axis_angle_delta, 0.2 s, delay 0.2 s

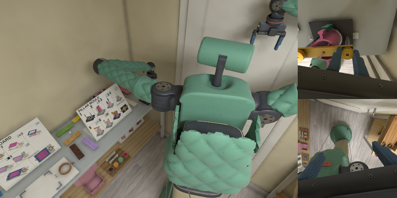R 347 -235 782, 0 0 -100, 0 -100 0, 110. L 715 456 134, -1 -1 -100, 73 -68 0, 25. Base. Camera -651 135 1289, 70 18 -69, 21 -98 -4

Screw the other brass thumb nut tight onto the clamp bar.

right position: 0.0 0.0 0.0; rotation: 0.83 0.56 -0.02 0.1
left position: 0.1 0.0 -0.1; rotation: -0.01 -0.01 -1.00 51.4; gripper: 0.0
base: 0.0 0.0 0.0
